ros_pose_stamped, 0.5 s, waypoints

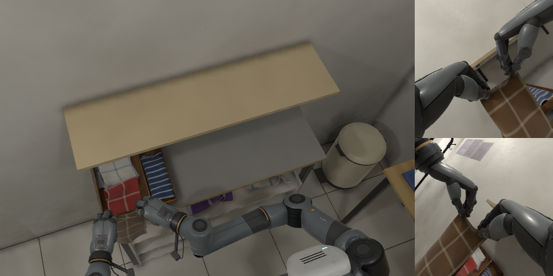R 478 315 236, 51 44 -74, 56 49 67, 0, tips 15 39 125, 24 51 125, 6 52 126, -13 48 121. L 484 400 230, 64 -22 -74, -70 22 -68, 0, tips 16 -39 125, 24 -53 126, 6 -55 127, -13 -48 121. Base. Camera 18 291 1501, 44 -19 -88, -34 -94 3
right_pose: {position: {x: 0.4777, y: 0.3147, z: 0.2358}, orientation: {x: 0.388, y: 0.849, z: 0.325, w: 0.150}}
right_gripper: {position: 0.0000}
right_thumb: {thumb_x: 0.0154, thumb_y: 0.0389, thumb_z: 0.1249}
right_index: {index_x: 0.0238, index_y: 0.0508, index_z: 0.1250}
right_middle: {middle_x: 0.0056, middle_y: 0.0523, middle_z: 0.1259}
right_ring: {ring_x: -0.0126, ring_y: 0.0476, ring_z: 0.1209}
left_pose: {position: {x: 0.4841, y: 0.3997, z: 0.2299}, orientation: {x: -0.551, y: 0.751, z: -0.298, w: 0.207}}
left_gripper: {position: 0.0000}
left_thumb: {thumb_x: 0.0162, thumb_y: -0.0390, thumb_z: 0.1253}
left_index: {index_x: 0.0240, index_y: -0.0527, index_z: 0.1256}
left_middle: {middle_x: 0.0056, middle_y: -0.0548, middle_z: 0.1267}
left_ring: {ring_x: -0.0126, ring_y: -0.0478, ring_z: 0.1209}
base: {forward: 0.0000, left: 0.0000, turn_left: 0.000}

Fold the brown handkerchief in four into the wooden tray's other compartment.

right_pose: {position: {x: 0.5110, y: 0.3147, z: 0.1778}, orientation: {x: 0.387, y: 0.850, z: 0.325, w: 0.149}}
right_thumb: {thumb_x: 0.0195, thumb_y: 0.0641, thumb_z: 0.1152}
right_index: {index_x: 0.0229, index_y: 0.0367, index_z: 0.1193}
right_middle: {middle_x: 0.0056, middle_y: 0.0452, middle_z: 0.1224}
right_ring: {ring_x: -0.0131, ring_y: 0.0480, ring_z: 0.1209}
left_pose: {position: {x: 0.5162, y: 0.3995, z: 0.1707}, orientation: {x: -0.552, y: 0.751, z: -0.297, w: 0.206}}
left_thumb: {thumb_x: 0.0192, thumb_y: -0.0659, thumb_z: 0.1152}
left_index: {index_x: 0.0230, index_y: -0.0372, index_z: 0.1197}
left_middle: {middle_x: 0.0056, middle_y: -0.0449, middle_z: 0.1219}
left_ring: {ring_x: -0.0131, ring_y: -0.0483, ring_z: 0.1209}
